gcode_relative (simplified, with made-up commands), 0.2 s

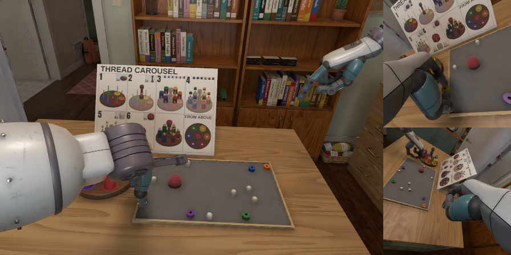R 802 -261 252, 0 0 -100, 39 92 0, 0, tips 44 96 117, 40 136 150, 8 50 80. L 671 272 46, 1 0 -100, -98 -19 -1, 5, tips 24 -38 133, 27 -74 136, 9 -54 80. Camera 181 204 530, 86 -10 -50, -10 -99 3

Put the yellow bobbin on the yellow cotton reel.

T1 G91 G1 X0.1 Y0.1 Z0.0
T2 G91 G1 X25.8 Y11.8 Z22.8 A-0.1 B0.0 C6.7 S0.0
T2 M100 (index) -0.2 1.7 -0.6
T2 M100 (middle) 0.0 -2.0 -0.3
